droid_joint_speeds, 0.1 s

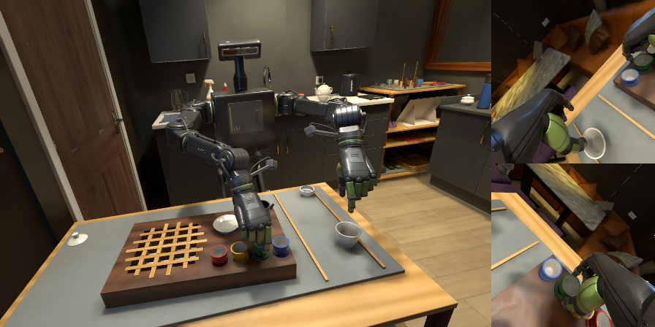R joints 89 14 -94 48 75 -52 29, 709 -99 105, 0 0 -100, 98 20 0, 25, tips 15 19 125, 15 71 125, 7 46 63, -10 43 56, -22 41 51. L joints 89 22 -77 54 71 -65 18, 696 145 179, -1 0 -100, -96 26 1, 38, tips 15 -10 124, 15 -83 126, 6 -43 74, -10 -40 66, -21 -39 60. Torso joints 354. Base. Camera 1191 -202 536, -91 15 -39, 20 98 -7

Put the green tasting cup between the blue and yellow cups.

[-0.04, 0.03, 0.00, 0.05, -0.04, 0.07, 0.05, 0.90, 0.000, 0.000, 0.000, 0.000, 0.000, 0.000, 0.000, 0.000, 0.000, 0.000, 0.000, 0.000, 0.000, 0.000, 0.000, 0.00, 0.00, 0.00, 0.01, 0.00, 0.00, 0.00, 0.59, 0.000, 0.000, 0.000, 0.000, 0.000, 0.000, 0.000, 0.000, 0.000, 0.000, 0.000, 0.000, 0.000, 0.000, 0.000, 0.000, 0.000, 0.000, 0.00]
